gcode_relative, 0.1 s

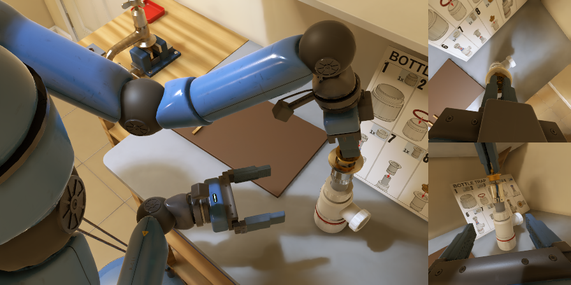R 419 -160 162, 90 -44 0, -44 -90 0, 94. L 543 -220 272, 21 -19 -96, -68 -73 0, 13. Camera 135 -481 884, 30 54 -79, 81 -58 -9

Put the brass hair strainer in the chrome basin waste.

T2 G91 G1 X0.2 Y-0.1 Z-2.3 A0.0 B0.0 C0.0 S0.3
